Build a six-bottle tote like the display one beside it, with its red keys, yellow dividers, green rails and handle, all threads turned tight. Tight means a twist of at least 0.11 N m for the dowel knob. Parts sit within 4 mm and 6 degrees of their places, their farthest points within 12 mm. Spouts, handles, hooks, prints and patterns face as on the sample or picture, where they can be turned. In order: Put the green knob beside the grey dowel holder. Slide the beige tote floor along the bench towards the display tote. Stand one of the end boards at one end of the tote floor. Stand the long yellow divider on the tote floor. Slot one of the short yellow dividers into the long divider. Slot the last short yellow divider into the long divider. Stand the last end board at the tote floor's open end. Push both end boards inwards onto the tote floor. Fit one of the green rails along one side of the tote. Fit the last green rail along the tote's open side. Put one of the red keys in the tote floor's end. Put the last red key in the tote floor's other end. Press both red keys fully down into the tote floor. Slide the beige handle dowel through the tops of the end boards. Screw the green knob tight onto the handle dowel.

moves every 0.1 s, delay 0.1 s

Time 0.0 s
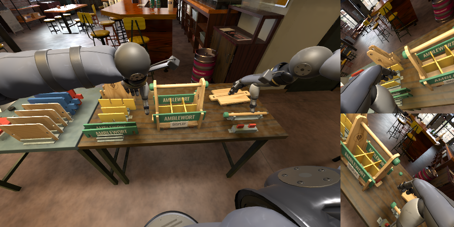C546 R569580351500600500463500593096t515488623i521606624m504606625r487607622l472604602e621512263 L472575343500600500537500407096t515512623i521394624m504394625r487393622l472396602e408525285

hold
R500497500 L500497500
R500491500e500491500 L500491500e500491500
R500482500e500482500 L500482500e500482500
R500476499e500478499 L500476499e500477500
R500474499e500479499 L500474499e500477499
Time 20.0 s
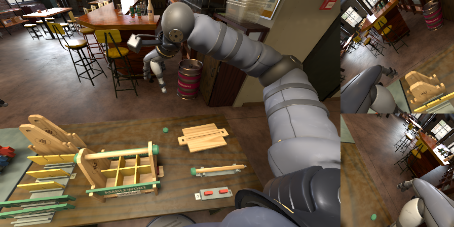C546 R484562355500600500440500580096t515488623i524605624m506606625r490540566l479539559e575541335 L352571320500600500514500401096t515512623i524395624m506394625r490460566l479461560e362555224

hold
L500500500
hold
hold
hold
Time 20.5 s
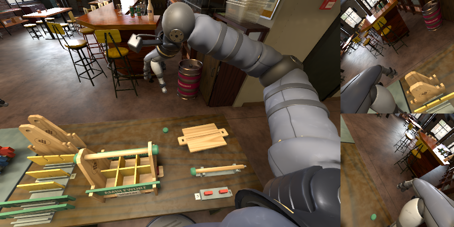C546 R484562355500600500440500580096t515488623i524605624m506606625r490540566l479539559e574542335 L352571320500600500513500401096t515512623i524395624m506394625r490460566l479461560e362555224

R501513502499498500500t500503501i500494501m500497500 Lt500497501i500506501m500503500
R501527505499496499500t500511501i500485501m500488500 Lt500489501i500515501m500512500
R501539508499494499500t500512501i500486501 Lt500488501i500514501
R502546510499493499500t500512500i500489500m500488500 Lt500488500i500511500m500512500
R503550511498493499500t500511500i500489500m500488500 Lt500489500i500511500m500512500
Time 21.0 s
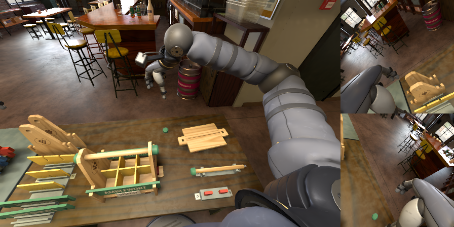C546 R484574357501600499435502576079t515499624i524591626m506595625r490540566l479539559e576547335 L352571320500600500513500401079t515501624i524409626m506405625r490460566l479461560e362555224

R503551512499493499500t500513500i500489500m500488500e509520496 Lt500487500i500511500m500512500
R503551512499492499500t500507500i500496500m500489500 Lt500486500i500511500m500512500
R503551511499492500500t500505500i500497500m500495500 Lt500488500i500512500m500512500
R503551511500493501500t500499500i500499500m501500500 Lt500490500i500507500m500512500
R504551511500493501500t500508499i500495499m500497499r500500499l500500499 Lt500491500i500506500m500505500
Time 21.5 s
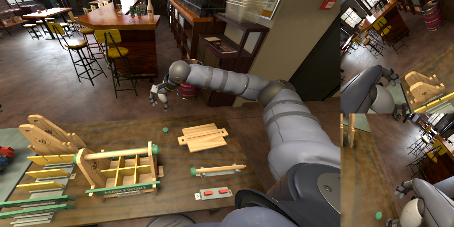C546 R485602363503600496425505566055t515511624i524581626m506581625r490540566l479539559e581559333 L352570320500600500513500401044t515483624i524426626m506423625r490460566l479461560e362555224

R504551511500493501500t500502500i500499500m500498500r500499500l500500501 Lt500498500i500503500m500505500
R504551510501493501500t500508500i500496500m500495500r500500499l500500499 Lt500497500i500503500
R504551508501493501500t500499500i500502500m500500501r500500501l500500501e501518495 Li500503499
R505551508501494501500t500499500i500501500m500501500e499516496 Lt501489498i499506499m500505499r500500498l500500498
R505549507502495501500 Lt500498500i500501500m500502500r500500499l501500500
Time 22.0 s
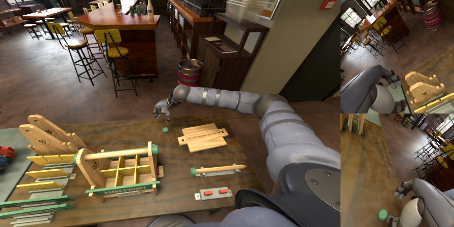C546 R488629369502600497417503556047t515516624i524578625m506578626r490540566l478539559e582571330 L352570320500600500513500401031t515477624i524432625m506430625r490460566l478461560e362555224

R504546505502495502500 Li500498500m501500500
R503537503502496502500r500500499 Lr500500501l500500501
R503527502501497501500 Li500498500
R502514501
hold
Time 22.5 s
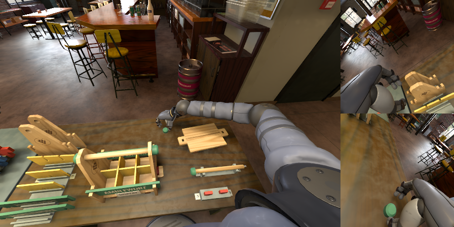C546 R489649371500600500413500549050t515514624i524579625m506580625r490540566l478539560e580579328 L352570320500600500513500401029t515475624i524431625m507431625r490460566l478461560e362555224

hold
hold
hold
R501507502
R502514503
R501517501
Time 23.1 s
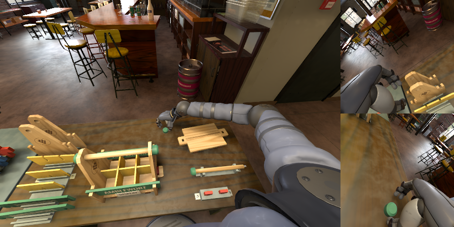C546 R490652372500600500413500549050t515514624i524579625m506580625r490540566l478539560e580580328 L352570320500600500513500401030t515475624i524430625m507431625r490460566l478461560e362555224

R500514500
R500509500
hold
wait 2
Rt500505500i500495500m500495500
hold
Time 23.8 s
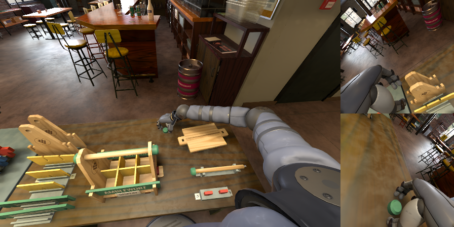C546 R490657372500600500413500549050t515514624i524579625m506580625r490540566l478539560e578583327 L352570320500600500513500401030t515475624i524430625m507431625r490460566l478461560e362555224

Rt500505500i500495500m500495500
Rt500504500i500495500m500495500
Rt500504500i500495500m500495500
Ri500495500m500495500
Rt500504500i500495500m500495500
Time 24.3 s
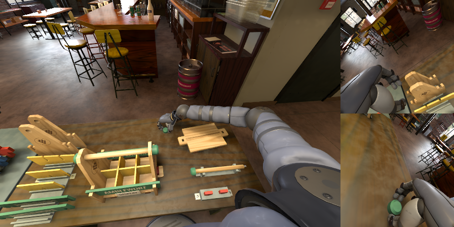C546 R490656372500600500413500549036t515521624i524571625m506572625r490540566l478539560e579583327 L352570320500600500513500401030t515475624i524430625m507431625r490460566l478461560e362555224

Rt500504500i500495500m500495500
Rt500501500i500494500m500498500
Rt500499500i500494500m500501500
Rt500504499i500498499m500498499
Rt501512498i499497499m500495499r500500498l501500498
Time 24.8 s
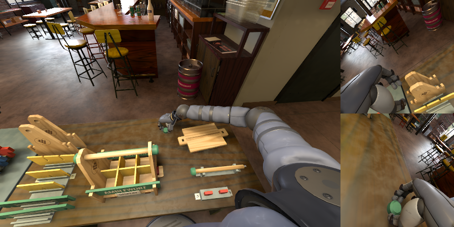C546 R490656372500600500413500549030t515521625i524565626m506568626r490540566l478539560e579583327 L352570320500600500513500401030t515475624i524430625m507431625r490460566l478461560e362555224

Rt501513497m500494498r500500497
Rt501510498i499497499m500495499l501500497
Rt500510498i499495498m500494498r500500497l501500497
Rt500512498i499494498m500493498r500500497
Rr500500497l501500497
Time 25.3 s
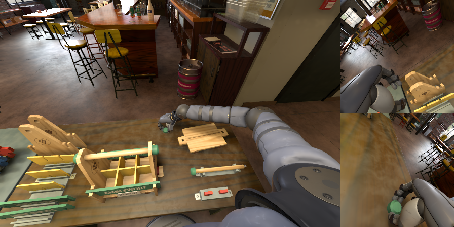C546 R490656372500600500413500549027t516524624i524565625m506568626r490540563l479539557e579583327 L352570320500600500513500401030t515475624i524430625m507431625r490460566l478461560e362555224

Rr500500497
Rt501512497l500500498
R500493499r500501497l500500498
R500480499
R506470498
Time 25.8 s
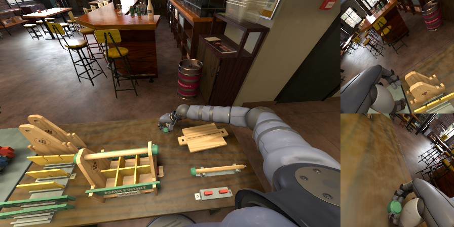C546 R490656372500600500413500549027t515524624i524565625m506568626r491540559l479539553e579582327 L352570320500600500513500401030t515475624i524430625m507431625r490460566l478461560e362555224

R516467492m500493497r499501499l500501499e522480497
R529475486
R540488480t501513497m500492497r499501499
R547497476t501514497i499494499r500501499l500501499
R548499476t501516496m500491497r500502499
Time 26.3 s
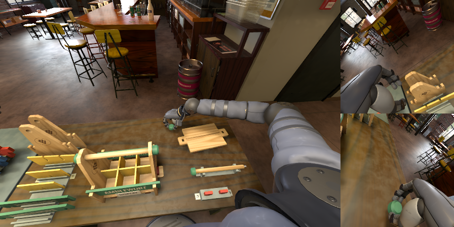C546 R501643366500600500413500549026t516525624i524564625m506568625r490541557l479540552e593574323 L352571320500600500513500401030t515475624i524430625m507431625r490460566l478461560e362555224

R548500476i499493498l500501499
R548500475
R548500475l500501500
R548499476
R548499476
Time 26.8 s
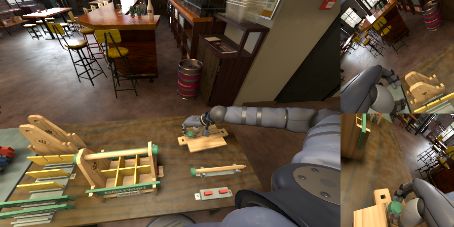C546 R527642353500600500413500549026t516525624i524563625m506567625r490543556l478541551e613565306 L352571320500600500513500401030t515475624i524430625m507431625r490460566l478461560e362555224

R547500476
R547500475
R548499476
R548499476
R548500476e510477466
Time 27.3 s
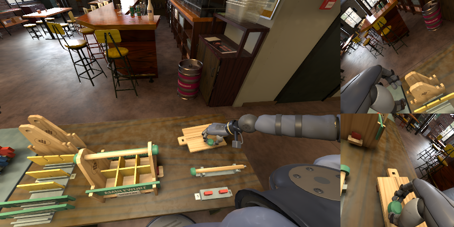C546 R553642340500600500413500549026t516525624i524563625m506567625r490543556l478542551e625550287 L352571320500600500513500401030t515475624i524430625m507431625r490460566l478461560e362555224

R544505478
R537513481
R525521487
R511528495500499500500
R502528499
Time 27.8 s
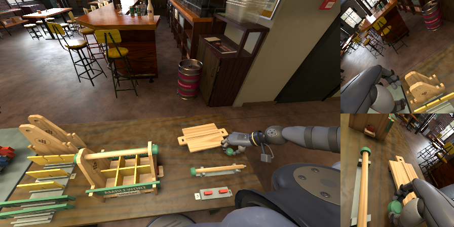C545 R574647330500600500413500550026t516525624i524563625m506567625r490543556l478542551e629544274 L352570320500600500513500401030t515475624i524430625m507431625r490460566l478461560e362555224

R500522501
R501514500
hold
hold
hold
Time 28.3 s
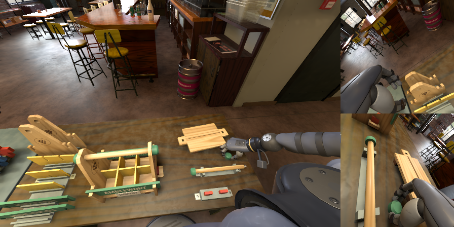C546 R575657329500600500413500549026t516525624i524563625m506567625r490543556l478542551e628549279 L352571320500600500513500401030t515475624i524430625m507431625r490460566l478461560e362555223

Rt500516496i499495498m499490496
Rt500508498i500497499m500495498
Rt501500500i500499500m501500500
Rt500498500i500501500m501502500
Rt500498500i500503500m500503500
